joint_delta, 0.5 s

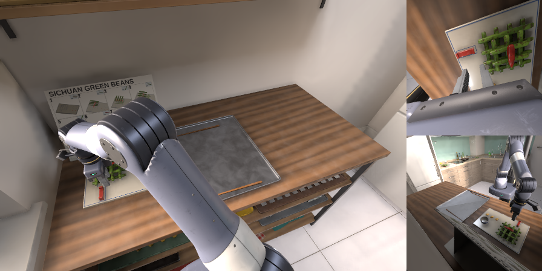R joints -38 50 63 0 67 126, 497 343 76, 0 -1 -100, 100 4 0, 28. Torso joints 505. Base. Camera 19 130 674, 68 -22 -70, -30 -95 0

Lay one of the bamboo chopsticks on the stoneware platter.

R630487507500506370492 B500500500
